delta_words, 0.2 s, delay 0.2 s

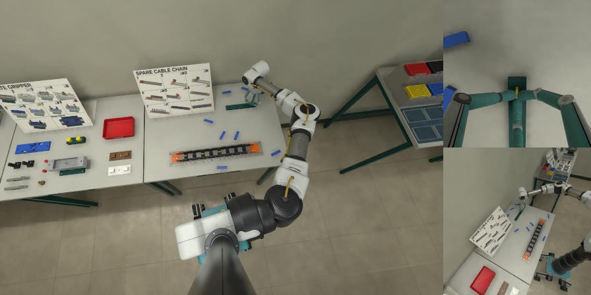R 193 1067 718, 0 100 0, -39 0 -92, 0, tips 0 -8 198, 5 3 198, -5 3 198. Base. Camera 1095, 0 93 36, 100 0 0

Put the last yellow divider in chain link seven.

R left 17 up 51 near 48 tipaway 0 close 1t500507497i490493496m510495496 B500500500
